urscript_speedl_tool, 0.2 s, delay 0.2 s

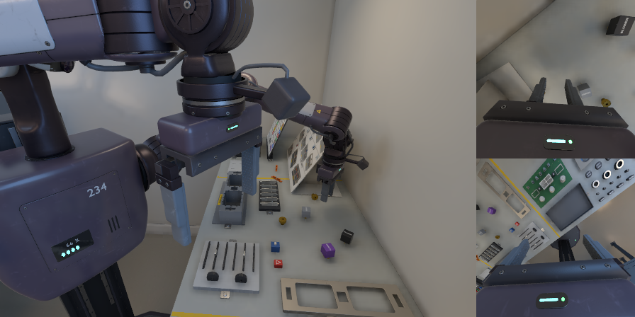R -26 181 244, 0 100 0, -63 0 -77, 110. L 297 472 688, 0 100 0, -65 0 -76, 38. Base. Camera 536, -1 43 90, 100 2 0

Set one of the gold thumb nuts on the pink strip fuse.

speedl(in_tool([0.000, 0.000, 0.000, 0.00, 0.00, 0.00]), a=5) # right
rq_move(0) # right
speedl(in_tool([-0.085, -0.023, -0.003, 0.32, -0.46, 1.19]), a=5) # left
rq_move(175) # left
set_base([0.000, 0.000, 0.00])
